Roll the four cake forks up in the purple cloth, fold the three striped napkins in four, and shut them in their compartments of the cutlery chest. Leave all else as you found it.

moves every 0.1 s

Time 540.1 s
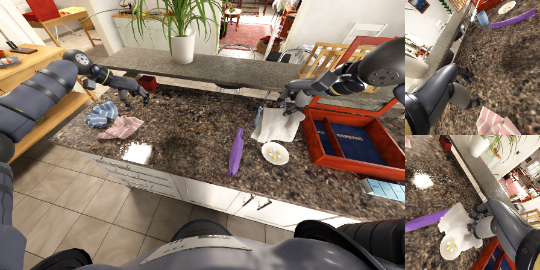C552 R569575333499600502471498596000t516540623i524555625m506555624r490543556l478542551e636551262 L430598371502600501409502459044t515483624i523424625m506423625r490460566l478461559e384561289 E494552

R533499490500508500500
R532499490500508500500
R532499490500508499500
R532499489500508499500
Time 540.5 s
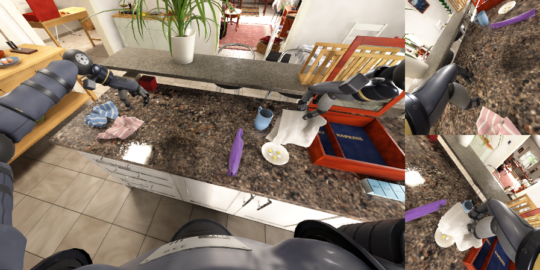C552 R583575329500600502483498599000t516540623i524555625m506555624r490543556l478542551e638551247 L430598371502600501409502459044t515483624i523424625m506423625r490460566l478461559e384561289 E494552

R532500488499507500500
R532501488499506500500e500503470
R532501488500505500500m499494497e499505471
R532501487500505500500
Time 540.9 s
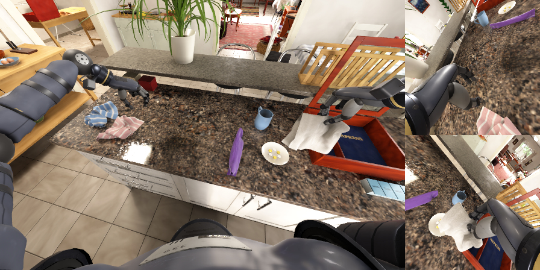C552 R597576324500600502492498600000t516540623i524555625m506555624r490543556l478542551e638552234 L430598371502600501409502459044t515483624i523424625m506423625r490460566l478461559e384561289 E494552

R532501487500505500500
R531502487499505499500
R531501487499505499500
R532501487500505500500
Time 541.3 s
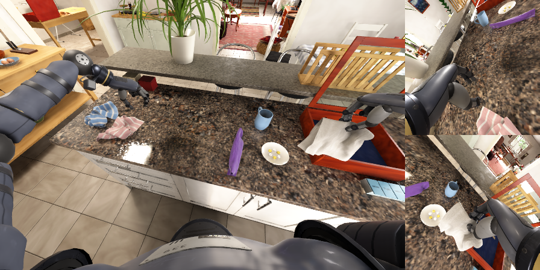C552 R611576318500600501499499600000t516540623i524555625m506555624r490543556l478542551e636553222 L430598371502600501409502459044t515483624i523424625m506423625r490460566l478461559e384561289 E494552

R532501487500505500500
R532501487500506500500e494506481
R531502487500506500500
R531502487500505500500
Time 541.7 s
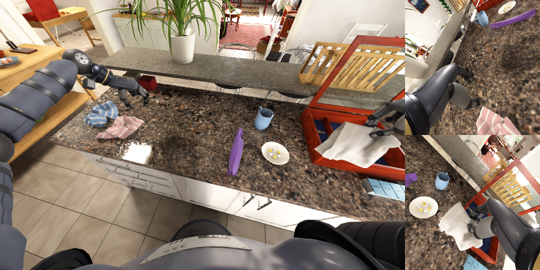C552 R625576312500600501508499600000t516540623i524555625m506555624r490543556l478542551e633554213 L430598371502600501409502459044t515483624i523424625m506423625r490460566l478461559e384561289 E494552

R531501487499505499500
R532501487499505499500
R532501487500505500500
R531502487500505500500
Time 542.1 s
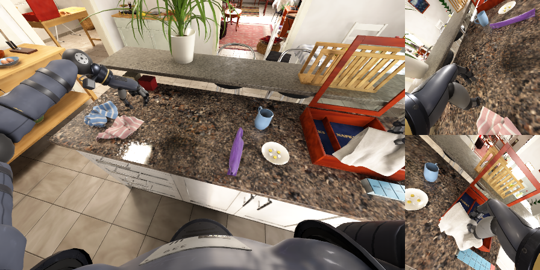C552 R639577306500600500515500599000t516540623i524555625m506555624r490543556l478542551e630554207 L430598371502600501409502459044t515483624i523424625m506423625r490460566l478461559e384561289 E494552

R531502487500505500500e496503493
R532501487500505500500e497504494
R532502487500506500500e497503494
R531505487499505499500
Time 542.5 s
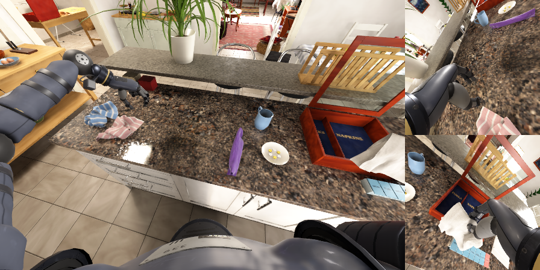C552 R652578301500600500523500597000t516540623i524555625m506555624r490543556l478542551e629555204 L430598371502600501409502459044t515483624i523424625m506423625r490460566l478461559e384561289 E494552

R529508489499504499500
R527515491
R524522492500501500500
R522525494
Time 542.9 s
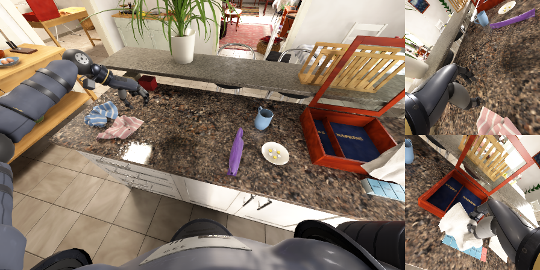C552 R664586297500600499525501597000t516540623i524555625m506555624r490543556l478542551e628556203 L430598371502600501409502459044t515483624i523424625m506423625r490460566l478461559e384561289 E494552

R521525498
R518523508
R515519518
R512515526
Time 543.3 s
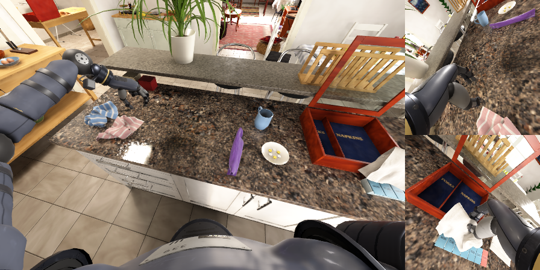C552 R671595301500600499525501597000t516540623i524555625m506555624r490543556l478542551e630558207 L430598371502600501409502459044t515483624i523424625m506423625r490460566l478461559e384561289 E494552

R509512531e511502527
R508510532
R507509531
R506508525
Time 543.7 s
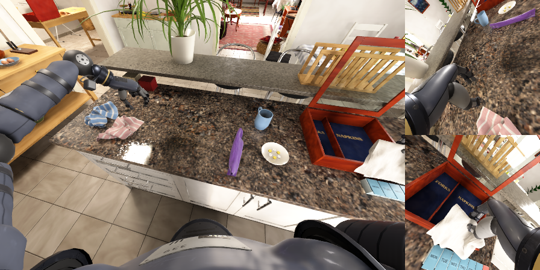C552 R675600315500600499525501597000t516540623i524555625m506555624r490543556l478542551e634558219 L430598371502600501409502459044t515483624i523424625m506423625r490460566l478461559e384561289 E494552

R504505518
R502502508
R500500502
hold
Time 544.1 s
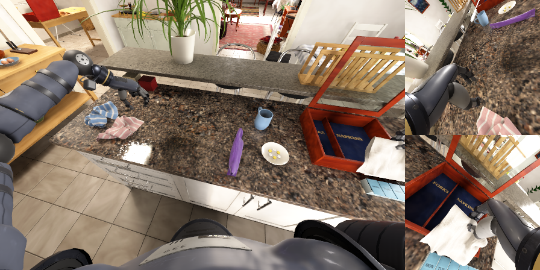C552 R676601318500600499525501597000t516540623i524555625m506555624r490543556l478542551e636557224 L430598371502600501409502459044t515483624i523424625m506423625r490460566l478461559e384561289 E494552

hold
hold
hold
R501502502
R501503504
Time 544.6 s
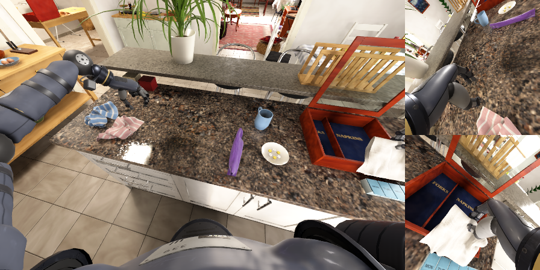C552 R676602319500600499525501597000t516540623i524555625m506555624r490543556l478542551e636557224 L430598371502600501409502459044t515483624i523424625m506423625r490460566l478461559e384561289 E494552

R502505507
R502507510
R502508511501500500500
R503508511
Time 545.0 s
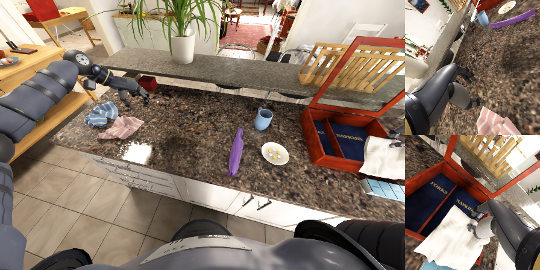C552 R677605323500600500525500597000t516540623i524555625m506555624r490543556l478542551e637557227 L430598371502600501409502459044t515483624i523424625m506423625r490460566l478461559e384561289 E494552

R503507511
R503507510
R502508510
R502508510
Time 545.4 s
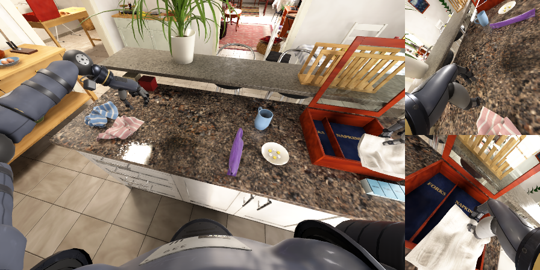C552 R678608327500600500525500597000t516540623i524555625m506555624r490543556l478542551e637556232 L430598371502600501409502459044t515483624i523424625m506423625r490460566l478461559e384561289 E494552

R502508510
R503507510
R503507510
R503507511
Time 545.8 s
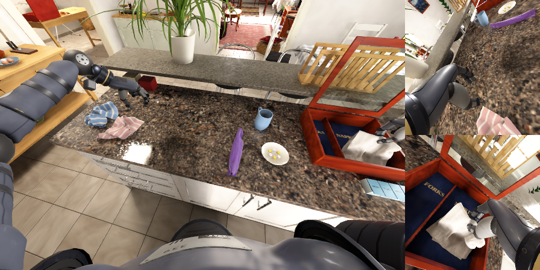C552 R679612332500600500525500597000t516540623i524555625m506555624r490543556l478542551e638556238 L430598371502600501409502459044t515483624i523424625m506423625r490460566l478461559e384561289 E494552

R503508511
R502508510
R502507510
R503507510
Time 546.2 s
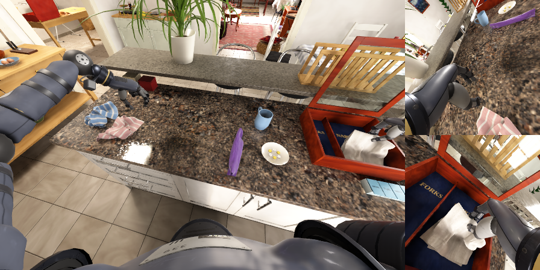C552 R680615336500600500525500597000t516540623i524555625m506555624r490543556l478542551e638555243 L430598371502600501409502459044t515483624i523424625m506423625r490460566l478461559e384561289 E494552

R502507511
R503507511
R503507511
R503507511
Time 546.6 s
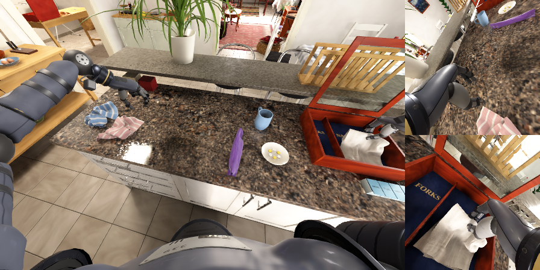C552 R682618341500600500525500597000t516540623i524555625m506555624r490543556l478542551e638554250 L430598371502600501409502459044t515483624i523424625m506423625r490460566l478461559e384561289 E494552

R503506511
R502506511
R502506511
R503506512501501500500
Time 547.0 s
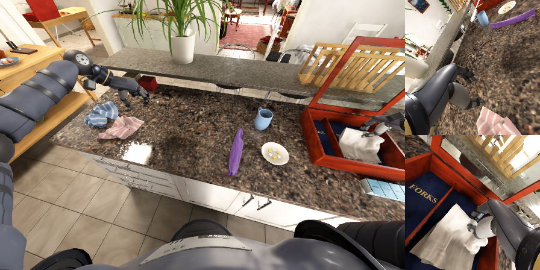C552 R683621346500600500525500597000t516540623i524555625m506555624r490543556l478542551e637554257 L430598371502600501409502459044t515483624i523424625m506423625r490460566l478461559e384561289 E494552

R503506511
R503507511
R503507511
R503507511
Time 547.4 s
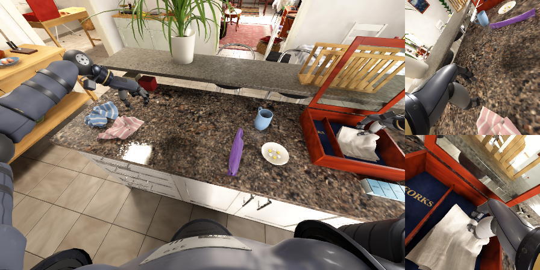C552 R684624351500600501526499597000t516540623i524555625m506555624r490543556l478542551e635555265 L430598371502600501409502459044t515483624i523424625m506423625r490460566l478461559e384561289 E494552

R503506511
R503506511
R502505509
R501504506
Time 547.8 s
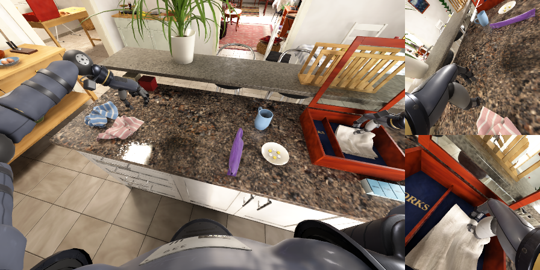C552 R685627355500600501526499597000t516540623i524555625m506555624r490543556l478542551e633557272 L430598371502600501409502459044t515483624i523424625m506423625r490460566l478461559e384561289 E494552

hold
R500500501
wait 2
Rt501512496i498493498
R501500501t500503498i499501499m500502499r500499502l500499501
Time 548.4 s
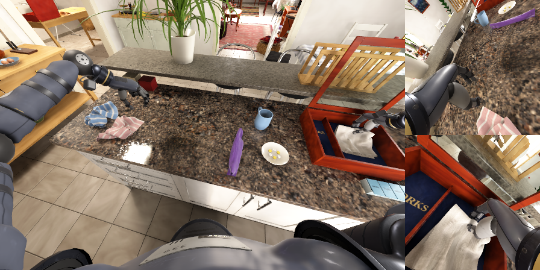C552 R685627356500600501526499597000t515540623i524555625m506555624r490543556l478542551e632558274 L430598371502600501409502459044t515483624i523424625m506423625r490460566l478461559e384561289 E494552

Rt500486501i500515501m501515501r500498507l501498505
R500499501t500474501i500524500m501524501r500498506l501498506
R500499501t500473502i501522500m500522501
R500500502i500513500r500500502
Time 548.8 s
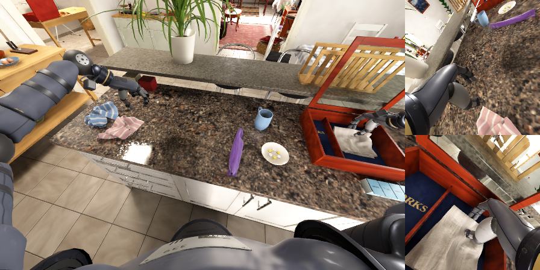C552 R686627356500600501526499597041t515520624i524576625m507576625r490541562l479540556e631558275 L430598371502600501409502459044t515483624i523424625m506423625r490460566l478461559e384561289 E494552

Rt500493500r500500502l500500502
R500500501
Rr500500502l500500502
R500500501r500500502
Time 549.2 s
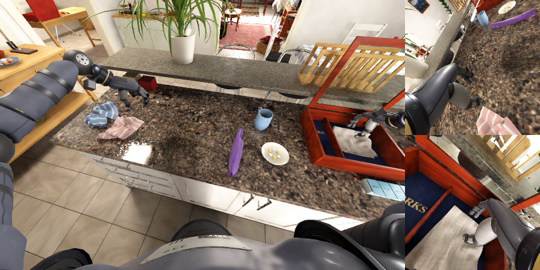C552 R686627357500600501526499597052t515513624i524581626m506580625r490541564l478540558e631558276 L430598371502600501409502459044t515483624i523424625m506423625r490460566l478461559e384561289 E494552

R501500501
hold
R500500501l500499501
hold
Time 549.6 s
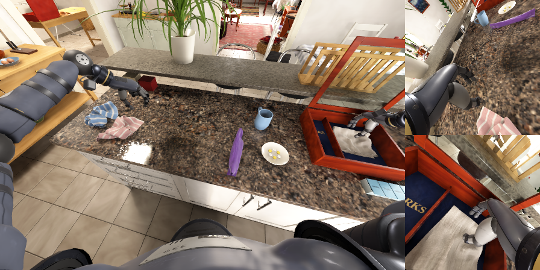C552 R686627357500600501526499597053t515513624i524581626m506580625r490541565l478539559e631559277 L430598371502600501409502459044t515483624i523424625m506423625r490460566l478461559e384561289 E494552

hold
R500499500
hold
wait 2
R500495500
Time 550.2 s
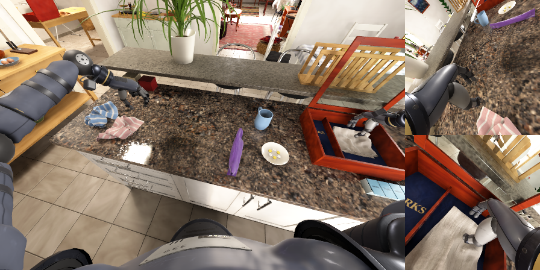C552 R686627358500600501526499597053t515513624i524581626m506580625r490541565l478539560e630559277 L430598371502600501409502459044t515483624i523424625m506423625r490460566l478461559e384561289 E494552

R500490499
R499485499499499500500
R499480499
R499478499e504487492
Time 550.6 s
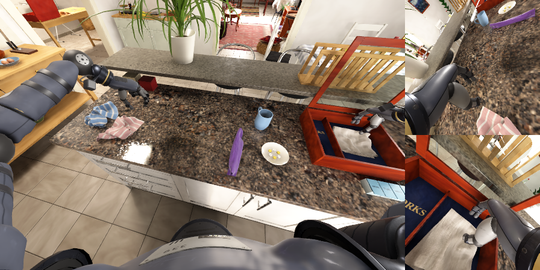C552 R686619357500600500525500597053t515513624i524581626m506580625r490541565l478539560e631556275 L430598371502600501409502459044t515483624i523424625m506423625r490460566l478461559e384561289 E494552

R497479498e506487489
R492481496500499500500e505490484
R489483494500498500500
R487485492500497500500
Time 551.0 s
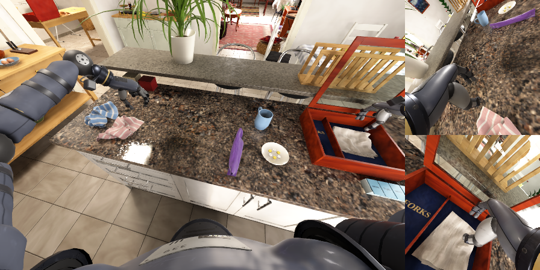C552 R682612356500600500523500597053t515513624i524581626m506580625r490541565l478539560e634551268 L430598371502600501409502459044t515483624i523424625m506423625r490460566l478461559e384561289 E494552

R485487491500497500500
R484488491500497500500
R483488492500497500500
R483488491499497501500
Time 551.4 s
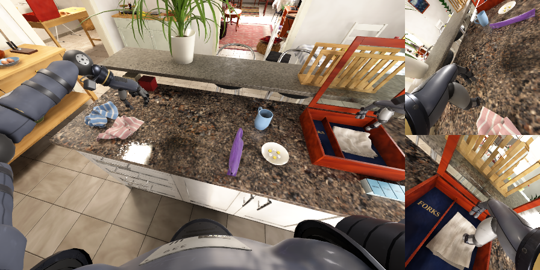C552 R675606352501600500519500598053t515513624i524581626m506580625r490541565l478539560e637552258 L430598371502600501409502459044t515483624i523424625m506423625r490460566l478461559e384561289 E494552

R484488491500497501500
R484488491500497500500
R484488491500497500500
R484488492500497500500
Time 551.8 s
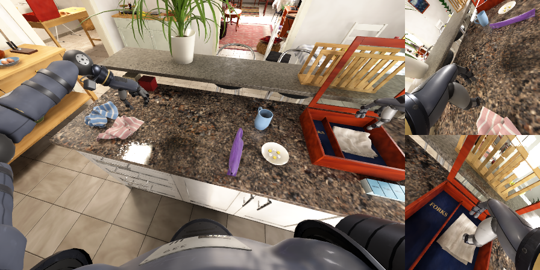C552 R669601348501600500515500599053t515513624i524581626m506580625r490541565l478539560e638555251 L430598371502600501409502459044t515483624i523424625m506423625r490460566l478461559e384561289 E494552

R484489492500497501500
R483489491499497501500
R483489491499497500500
R484488491500497500500
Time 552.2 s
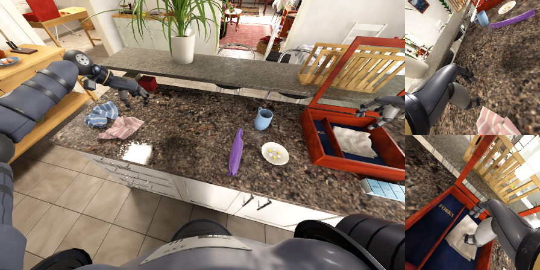C552 R661596344501600500510500599053t515513624i524581626m506580625r490541565l478539560e638557245 L430598371502600501409502459044t515483624i523424625m506423625r490460566l478461559e384561289 E494552

R484488491500497500500e500507492
R484488491500497500500e500507493
R484489492500497501500e500505494
R487491493500498501500e500503495
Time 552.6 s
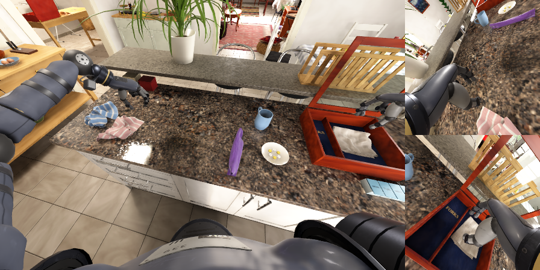C552 R655591341500600500506500600053t515513624i524581626m506580625r490541565l478539560e638559241 L430598371502600501409502459044t515483624i523424625m506423625r490460566l478461559e384561289 E494552

R491494495500498500500e500502497
R496497497e500501499
R499499499e500501500
R500500500
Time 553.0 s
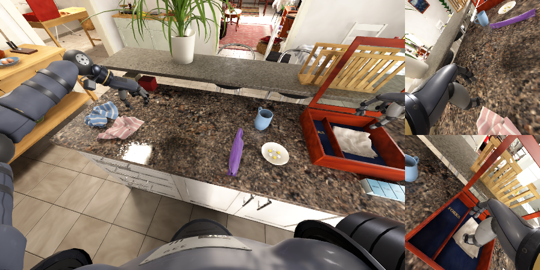C552 R653590340501600500505500600053t515513624i524581626m506580625r490541565l478539560e638560240 L430598371502600501409502459044t515483624i523424625m506423625r490460566l478461559e384561289 E494552

hold
R498499500t500505500i500496499m500496500
R492498499500499500500i500498500m500498500l501500499 L498501501t500495499i500502500m500503499
R484497498500497500500t500503500i500497500m500497500l501500500 L495503502t500498500m500502500
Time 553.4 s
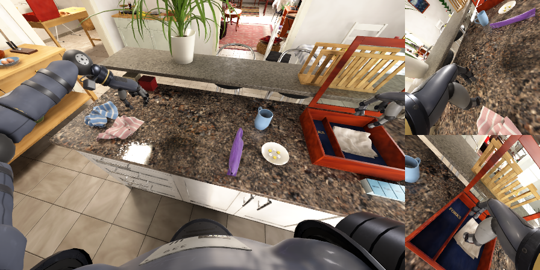C552 R651590340500600500504500600046t515517624i524578625m506578625r490541565l479539559e638560240 L429599371502600501409502459041t515481624i523425625m506425625r490460566l478461559e384561289 E494552

R473496496500495500500t500504500i500498500m500498500l501500499 L493506503500501500500t500495499m500503499
R465494495500493500500t500510499i500494499m500495499r500500498l500501498 L491508503t500501500i500499500m500499500
R462493495500492500500t500503500i500498500m500499500r500499500l500501500 L490509504500501500500i501500500m500500501
R462493495500493501500t499498500i500501500r500500501l500500501 L490509504500502500500m500500501
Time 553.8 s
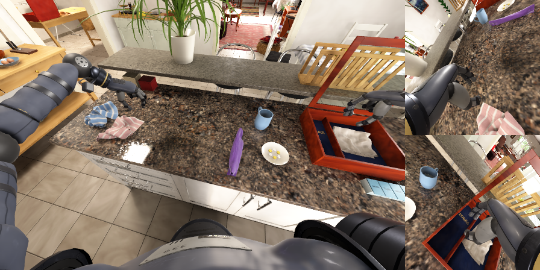C552 R636587338501600500493500600037t515522624i524574625m506575625r490540565l479540559e638561237 L425602373502600501408502461040t515480624i524425625m506425625r490460566l478461559e385562290 E494552

R463494495499493501500e500502499 L491509505i500501500
R463494495499493501500e500502501 L491509505500501501500
R462493496500492500500e500500503 L490508504500501501500
R462493495500492500500e500499504 L490508504500501500500
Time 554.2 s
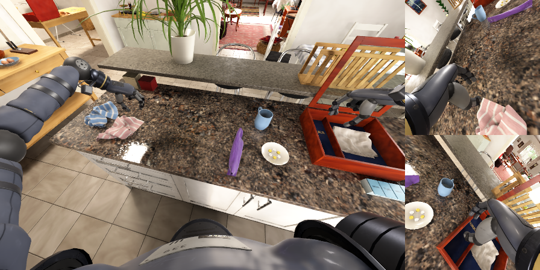C552 R619584336501600500482500598043t515518624i524577625m506576625r490541566l479539560e637561238 L421606375502600500407502462040t515481624i524426625m506426626r490460566l478461559e386564291 E494552

R462493495500493501500 L490508504500501500500
R463494495500493501500 L490508504500501500500
R463494495500493501500 L491509504500502500500
R463494495500493500500 L491509504
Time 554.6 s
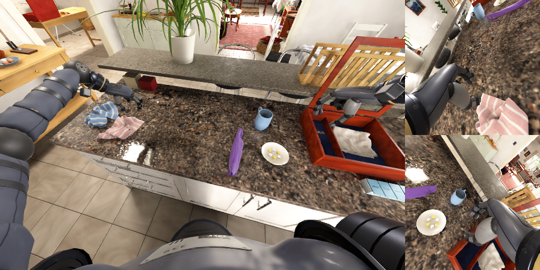C552 R603582334500600500472500596043t515518624i524577625m506576625r490541566l479539560e638560240 L417610377502600500406502465040t515481624i524426625m506426626r490460566l478461559e388565293 E494552

R462495496500492500500 L490508505500501501500
R462497496499491501500 L490508505500501501500
R462499497499490501500 L491509504500501500500
R462502498500489500500 L492510504500501500500
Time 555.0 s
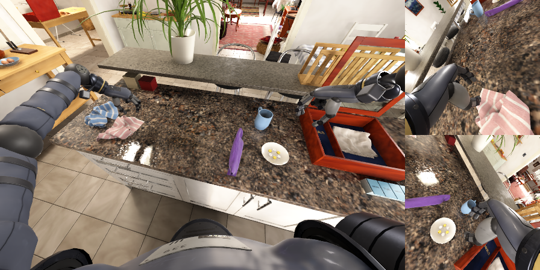C552 R587581332500600499459501591043t515518624i524577625m506576625r490541566l479539560e638556245 L413613379502600500406501466040t515481624i524426625m506426626r490460566l478461559e391566295 E494552

R462504498500489500500 L493511503
R462504498500489501500 L495512502500501500500
R462504498500489501500 L497513501
R462503498500488500500 L498513501
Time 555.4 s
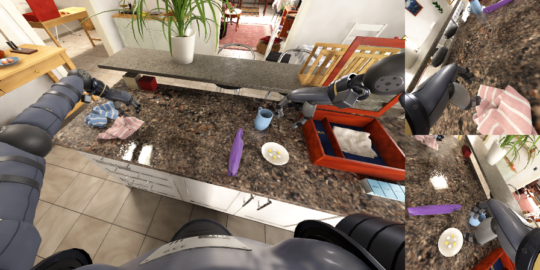C552 R570583331500600499444501583043t515518624i524577625m506576625r490541566l479539560e637552254 L411619379502600500406501467040t515481624i524426625m506426626r490460566l478461559e394567297 E494552

R462504498500488500500 L499513501
R462504498500489500500 L499514500
R462503498500489501500e492486526 L500514500
R463503498500489501500e491484526 L500513500
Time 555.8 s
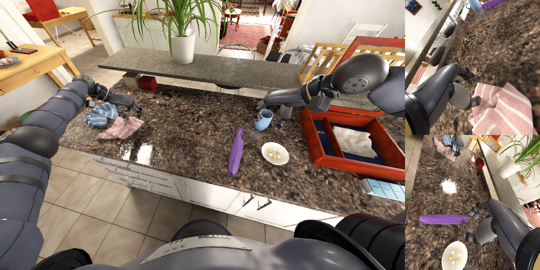C552 R553584331500600499431501572043t515518624i524577625m506576625r490541566l479539560e635546265 L411625380501600500406501467040t515481624i524426625m506426626r490460566l478461559e396570298 E494552

R470502499501491500500 L500510500
R479502499501494500500 L500507500
R490501499500497501500 L500504500
hold
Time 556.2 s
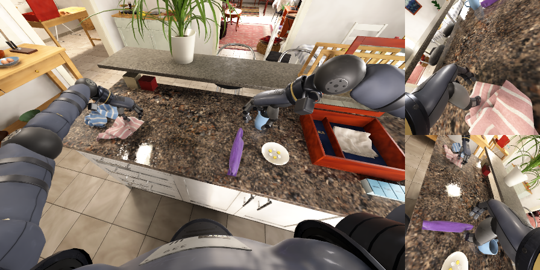C552 R546585330500600499425501566043t515518624i524577625m506576625r490541566l479539560e632542273 L411628380502600500406501467040t515481624i524426625m506426626r490460566l478461559e397571298 E494552

R500500500
R500500500
hold
L499501500
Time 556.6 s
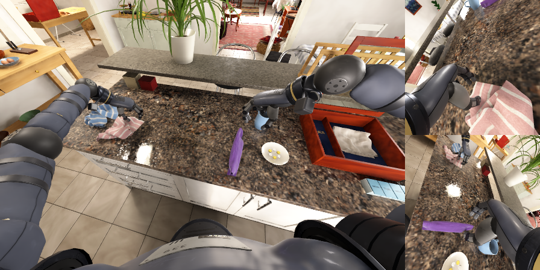C552 R546585330500600499425500567043t515518624i524577625m506576625r490541566l479539560e632543273 L411627380501600500406501467040t515481624i524426625m506426626r490460566l478461559e397571298 E494552

L500502499
L500504499
L499505499
L499506500
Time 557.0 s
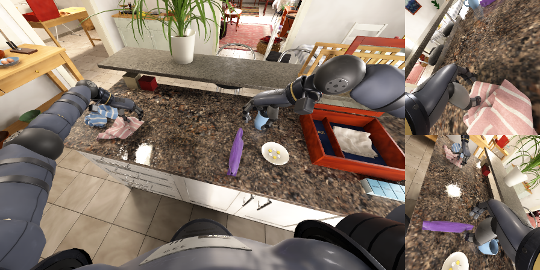C552 R546585330500600499425500567043t515518624i524577625m506576625r490541566l479539560e632543273 L410629379501600500406501467040t515481624i524426625m506426626r490460566l478461559e397572298 E494552

L499506500
L498506499501500501500
L497505498
L496504498500500500500
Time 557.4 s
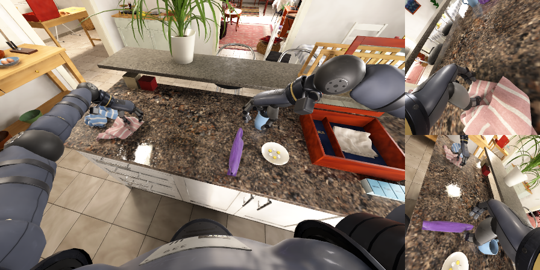C552 R546585330500600499425500567043t515518624i524577625m506576625r490541566l479539560e632543273 L409632379501600501406501467040t515481624i524426625m506426626r490460566l478461559e397573298 E494552

L496503498
L496503499
L496502499
hold
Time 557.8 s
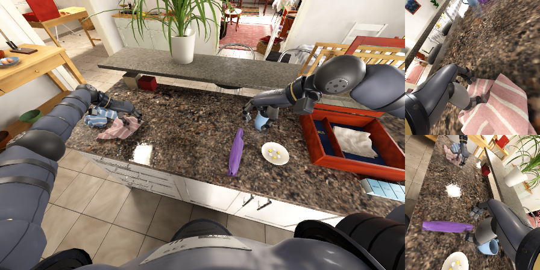C552 R546585330500600499425500567043t515518624i524577625m506576625r490541566l479539560e632543273 L408633379501600501406501467040t515481624i524426625m506426626r490460566l478461559e398573298 E494552

hold
hold
L500501500
L500503500
L500504500
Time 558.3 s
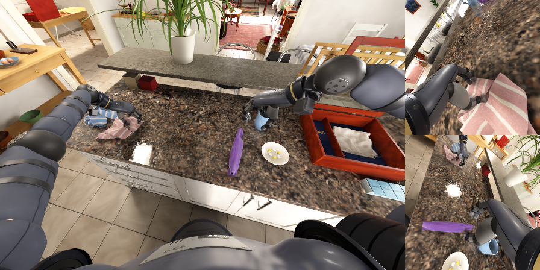C552 R546585330500600499425500567043t515518624i524577625m506576625r490541566l479539560e632543273 L408634379501600501406501467040t515481624i524426625m506426626r490460566l478461559e398574298 E494552

L500503500
L500503500
L500503500
L501503500
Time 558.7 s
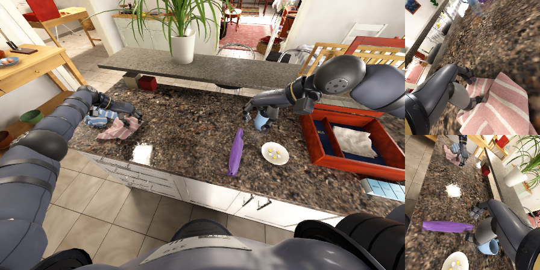C552 R546585330500600499425500567043t515518624i524577625m506576625r490541566l479539560e632543273 L408634379501600501406501467040t515481624i524426625m506426626r490460566l478461559e399574299 E494552

L500505500t500500501
L500505500m500499500
L500506500
hold
hold
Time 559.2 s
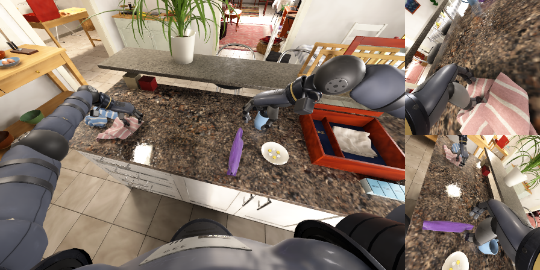C551 R546585331500600500425500567043t515518624i524577625m506576625r490541566l479539560e632543273 L408634379500600501406501467040t515481625i524426625m506425626r490460566l478461559e399574299 E494552

Lt501499500
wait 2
Lt500494500i500504500m500505500
Lt500495500
Li500504500m500505500
L500507500t500495500i500504500m500506500
